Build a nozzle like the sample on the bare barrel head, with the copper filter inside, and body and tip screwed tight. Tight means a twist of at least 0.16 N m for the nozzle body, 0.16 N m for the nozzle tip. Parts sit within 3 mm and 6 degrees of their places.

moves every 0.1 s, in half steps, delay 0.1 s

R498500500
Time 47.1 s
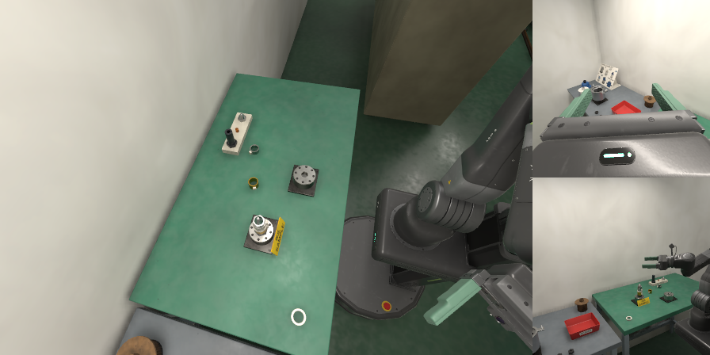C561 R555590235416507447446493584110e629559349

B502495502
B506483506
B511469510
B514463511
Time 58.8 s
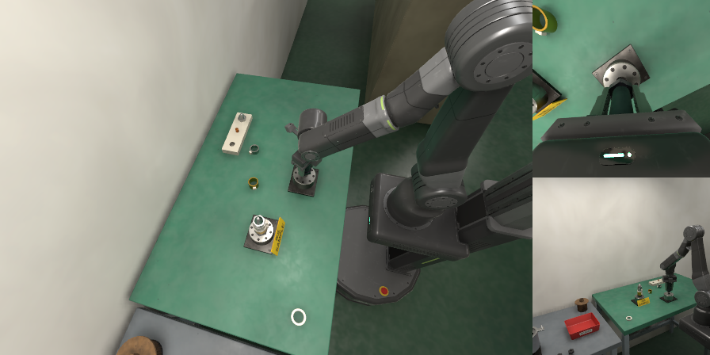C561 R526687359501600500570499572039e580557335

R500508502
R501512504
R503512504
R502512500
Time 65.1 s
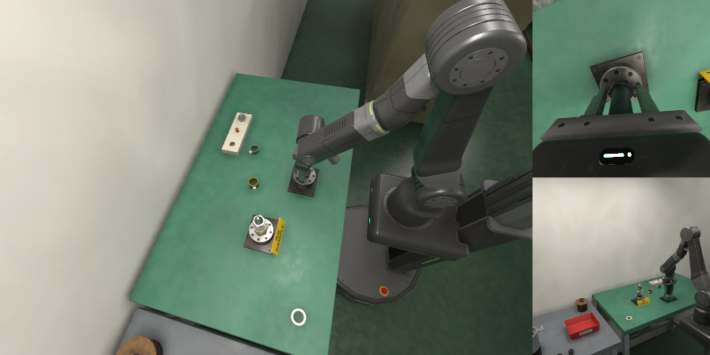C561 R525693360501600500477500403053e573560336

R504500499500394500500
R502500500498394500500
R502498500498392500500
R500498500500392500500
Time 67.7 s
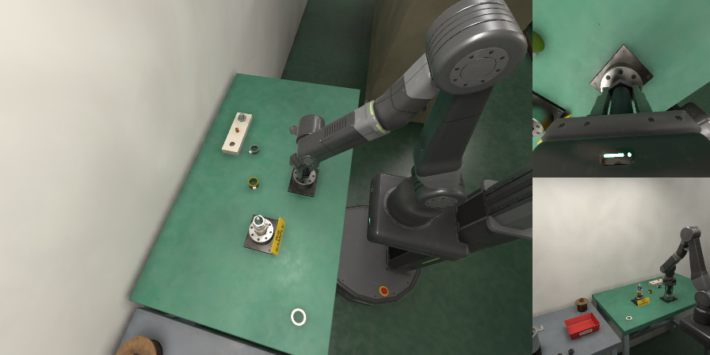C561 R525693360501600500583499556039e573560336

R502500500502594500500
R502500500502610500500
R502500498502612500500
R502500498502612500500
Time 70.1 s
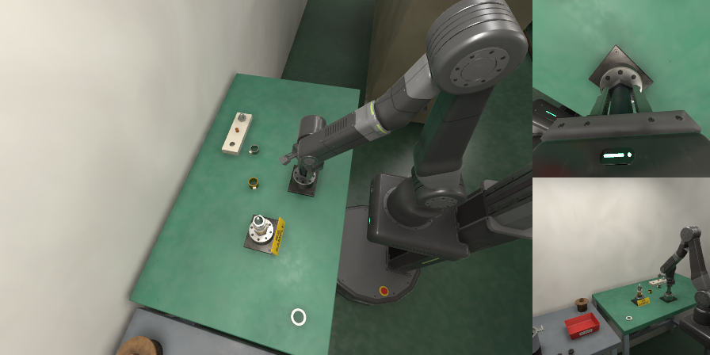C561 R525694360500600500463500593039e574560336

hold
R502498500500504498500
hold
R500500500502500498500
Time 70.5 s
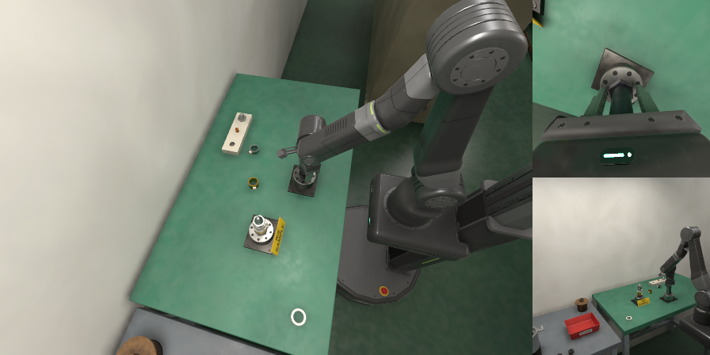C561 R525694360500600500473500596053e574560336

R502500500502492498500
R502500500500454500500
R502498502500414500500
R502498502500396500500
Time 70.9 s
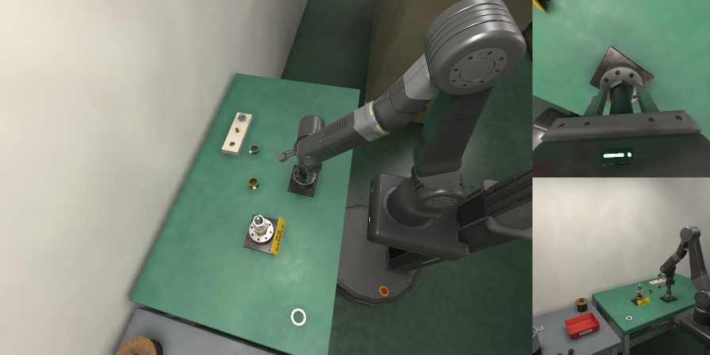C561 R525694360501600500443500582053e573560336

R502500500498394500500
R502500500498392498500
R500498500500392498500
R500498498500392500500
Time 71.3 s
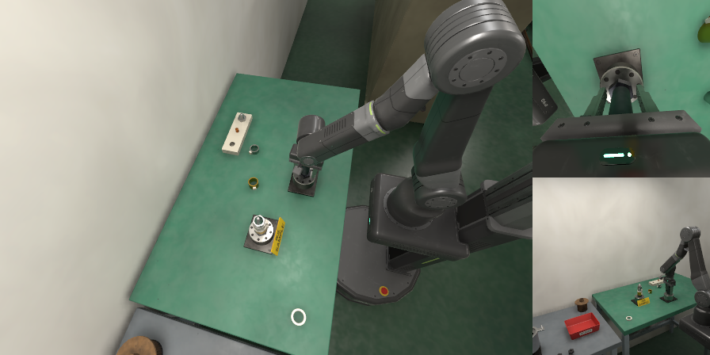C561 R525694360501600500401501516053e573560336

R502500500498392500500
R502500500498394500500
R502500500500394500500
R502498500500392500500
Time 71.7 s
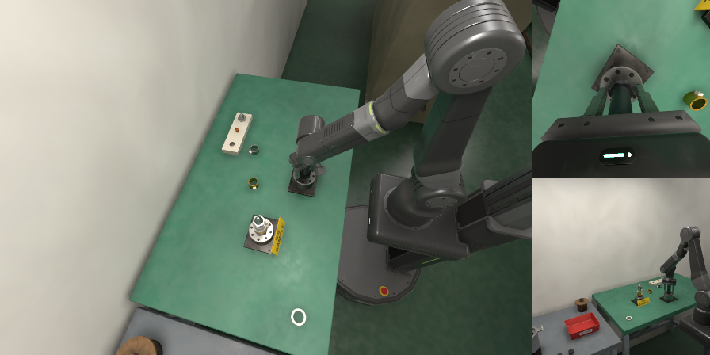C561 R525694360501600500420501440053e573560336

R502498500500392500500
R500500500498392500500
R500500500498392498500
R502498500500392498500
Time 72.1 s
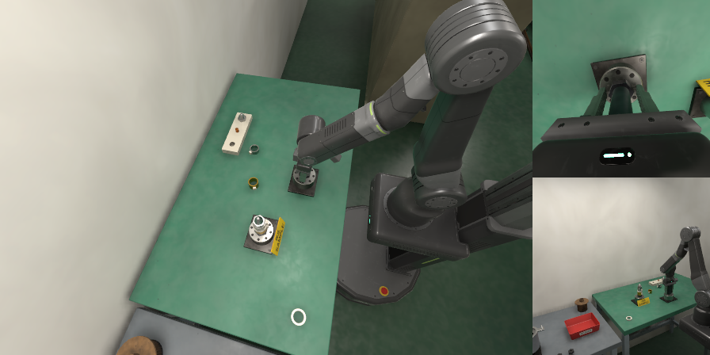C561 R525694360501600500488500401053e573560336

R502498500500392500500
R502500500500392500500
R502500500500394500500
R502500500498394500500
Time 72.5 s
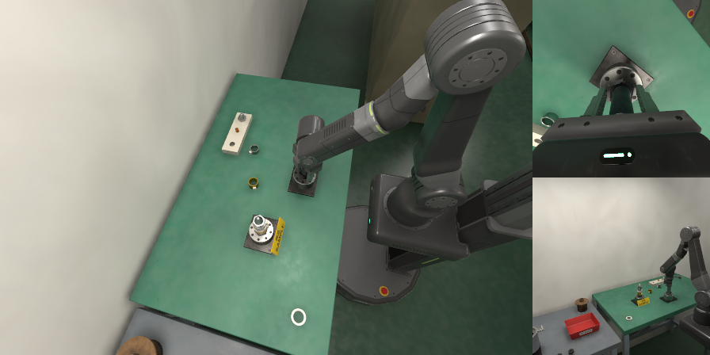C561 R525694360501600500563500422053e573560336

R502498500498392500500
R500498500500392500500
R502498500500392500500
R502500500500392500500
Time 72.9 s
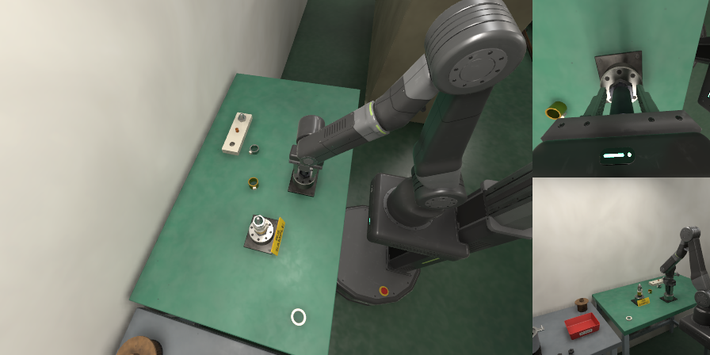C561 R525694360501600500598499482053e573560336

R502500500498392500500
R500500500498392500500
R500498500500400500500
R502498500500438500500
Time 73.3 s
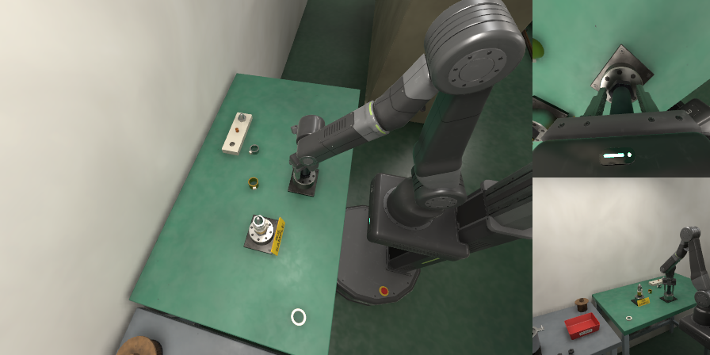C561 R525694360501600500576499565053e573560336

R502500500500478500500
hold
R502498500500500500460
R502498500500500500460
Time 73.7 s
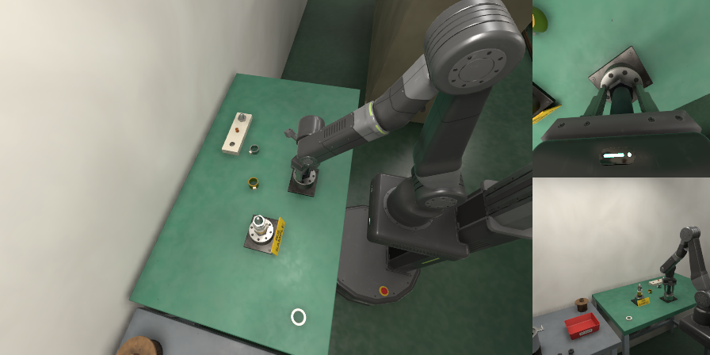C561 R525694360501600500569499572053e573560336

R502500500500500500460
hold
R502500500500502500490
R502500500500502500490
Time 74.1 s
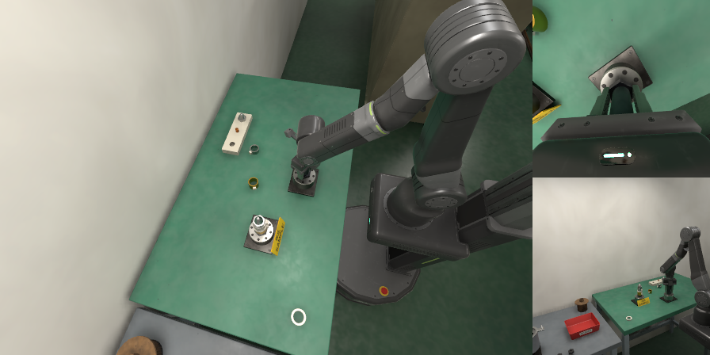C561 R525694360501600500570499572039e573560336

R502500500500500500490
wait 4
R502500500500546500500
R502500500500592500500
R502500500502610500500
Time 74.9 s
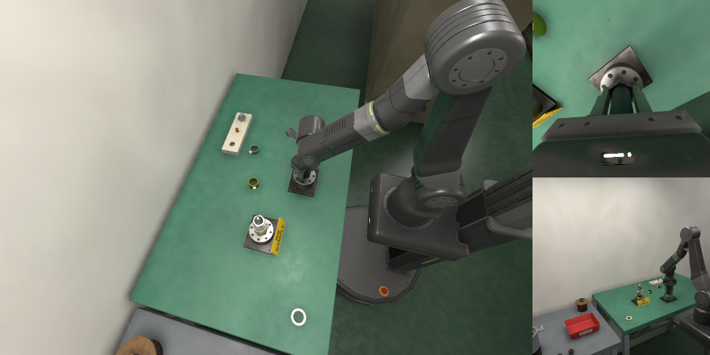C561 R525694360501600500584499554039e573560336

R500500500502612500500
R500500500502612500500
R500500500502612500500
R500500500502612500500
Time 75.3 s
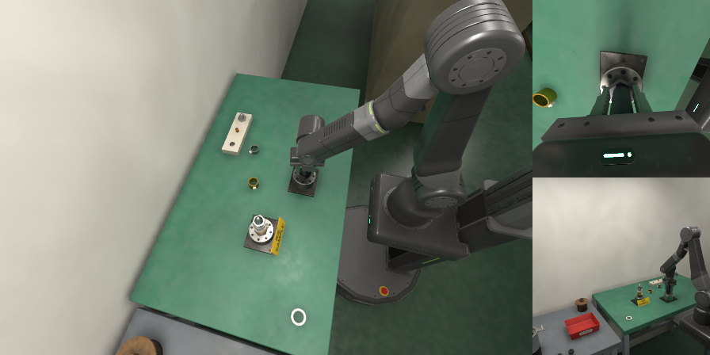C561 R526694360501600499597499474039e573560336

R500500500504612499500
R500500500504612499500
R500500500502612500500
R500500500502612500500
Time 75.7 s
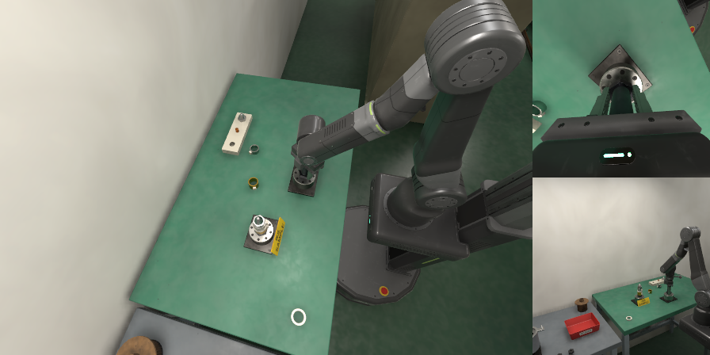C561 R526694360501600500545499411039e573560336

R500498500502612500500
R500498500502612500500
R500498500502612500500
R500498500502612500500
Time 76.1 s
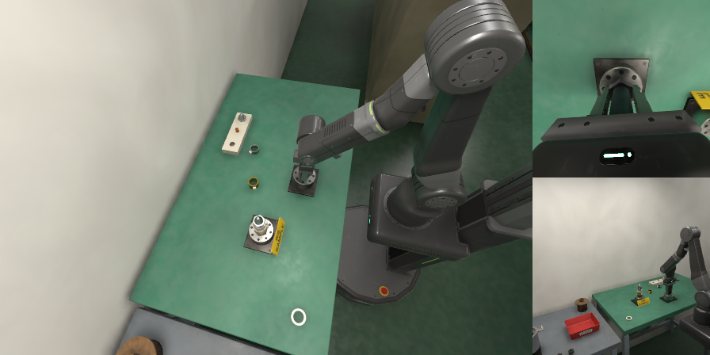C561 R526694360500600499464500407039e573560336

R500498500502612500500
R500498500502612498500
R500498500504612497500
R500498500504612497500
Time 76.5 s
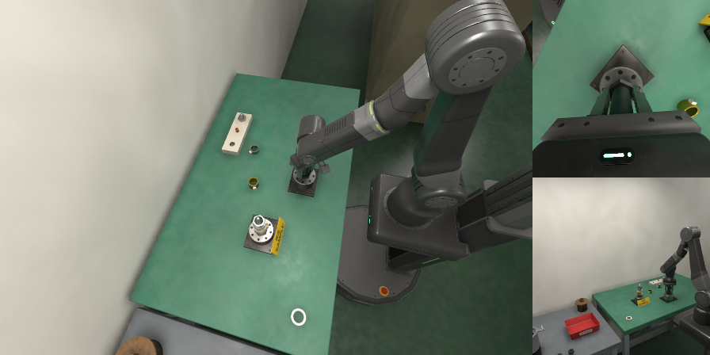C561 R525694360500600499406500465039e573560336

R500498500502612498500
R500498500502612498500
R500498500502612498500
R502498500502612498500
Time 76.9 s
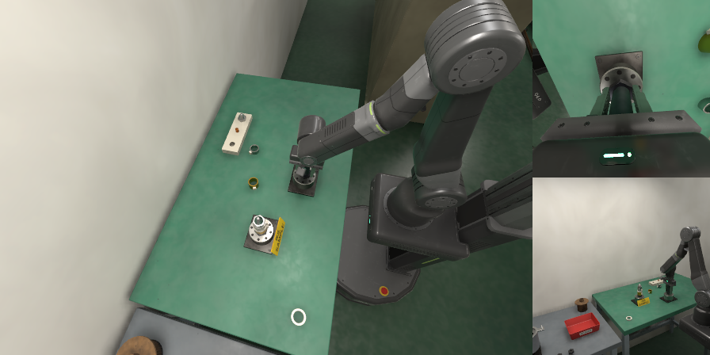C561 R525694360500600500411500546039e573560336

R502498500502612498500
R502498500502612498500
R502498500502604498514
R502498500502566498500
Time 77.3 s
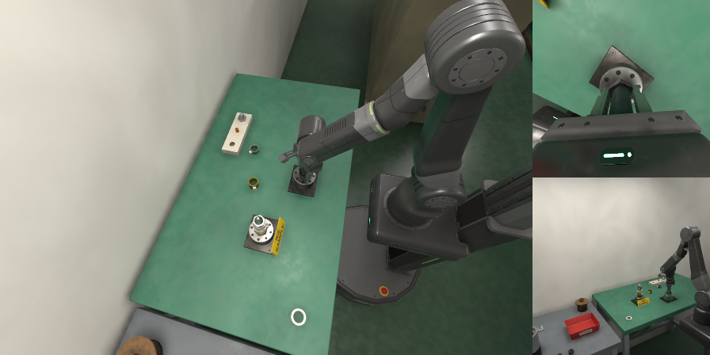C561 R525694360500600500474500597039e573560336

hold
hold
hold
hold
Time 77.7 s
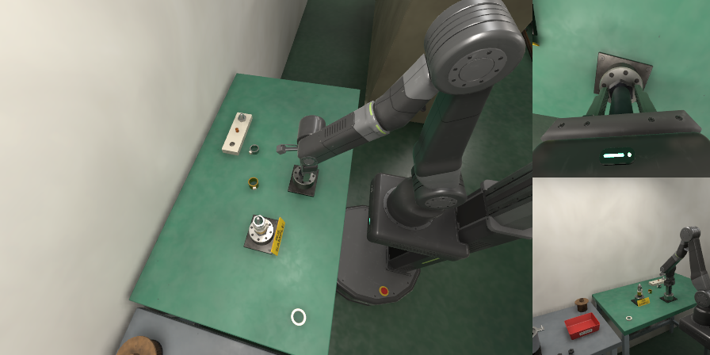C561 R525694360500600500493500600053e573560336

R502500500500494500500
R502500500500456500500
R502500500500414500500
R500500500500396500500
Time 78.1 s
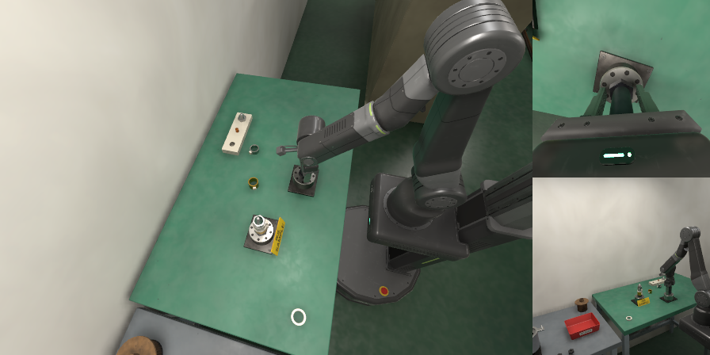C561 R525694360501600500471500596053e573560336

R500498500498394498500
R502498500498392498500
R502500502500392500500
R502500500500392500500
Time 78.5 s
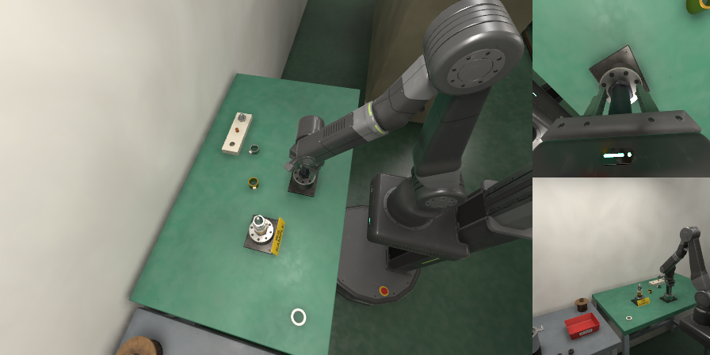C561 R525694360501600500411501545053e573560336

R502498500498392500500
R502498500498392500500
R502500500500394500500
R500500500500392500500
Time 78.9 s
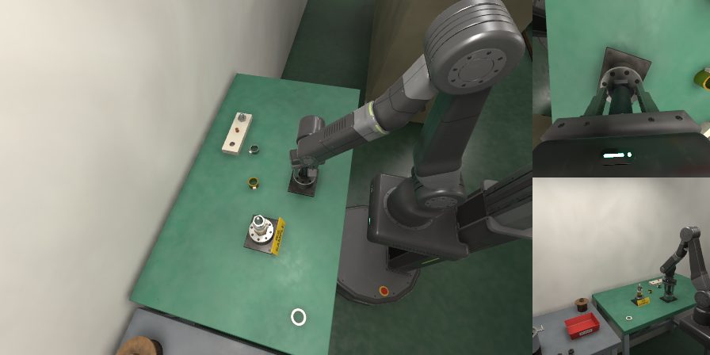C561 R526694360501600500406501467053e573560336

R500498500498392498500
R502498500498392498500
R502500500500392500500
R502500500500394500500
